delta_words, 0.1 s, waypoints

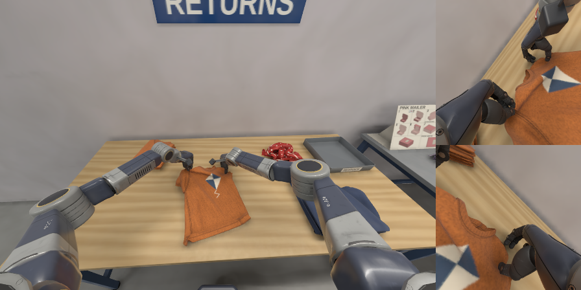R 40 665 567, 0 100 0, -22 0 98, 39, tips 15 20 125, 24 74 125, 6 74 126, -10 40 66, -22 39 60. L -157 603 517, 0 100 0, -43 0 -90, 0, tips 16 -41 125, 25 -50 125, 6 -48 125, -10 -43 56, -22 -42 51. Base. Head 0 40. Camera 1506, 0 65 76, 100 0 0

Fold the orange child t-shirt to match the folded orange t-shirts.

R left 1 down 2 open 1t499500499i500500500m500500500r500500500l500501500 L right 0t505459476i493519490m498519487r500500500l501501501 B500500500 E500502
